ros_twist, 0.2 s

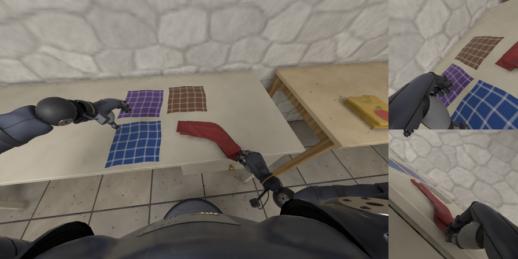R 344 -239 812, 61 22 -76, 72 26 64, 0, tips 15 39 126, 22 52 126, 4 52 127, -13 47 121, -28 49 110. L 497 262 972, 13 -5 -99, -93 34 -14, 69, tips 15 -4 124, 21 -89 125, 4 -89 125, -12 -89 122, -27 -90 109. Base. Head -5 55. Camera 122 -6 1394, 57 -5 -82, -9 -100 0

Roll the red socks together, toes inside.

right_twist: {linear: {x: 0.000, y: 0.000, z: 0.000}, angular: {x: 0.00, y: 0.00, z: 0.00}}
right_gripper: {position: 0.000}
right_thumb: {thumb_x: 0.022, thumb_y: 0.134, thumb_z: -0.083}
right_index: {index_x: -0.014, index_y: -0.077, index_z: -0.043}
right_middle: {middle_x: 0.004, middle_y: -0.038, middle_z: -0.025}
right_ring: {ring_x: 0.000, ring_y: 0.000, ring_z: 0.000}
right_little: {little_x: 0.000, little_y: 0.000, little_z: 0.000}
left_twist: {linear: {x: 0.000, y: 0.000, z: 0.000}, angular: {x: 0.00, y: 0.00, z: 0.00}}
left_gripper: {position: 0.070}
left_thumb: {thumb_x: 0.000, thumb_y: 0.000, thumb_z: 0.000}
left_index: {index_x: 0.000, index_y: 0.000, index_z: 0.000}
left_middle: {middle_x: 0.000, middle_y: 0.000, middle_z: 0.000}
left_ring: {ring_x: 0.000, ring_y: 0.000, ring_z: 0.000}
left_little: {little_x: 0.000, little_y: 0.000, little_z: 0.000}
cmd_vel: {linear: {x: 0.000, y: 0.000}, angular: {z: 0.00}}
head: {pan: 0.00, tilt: 0.00}
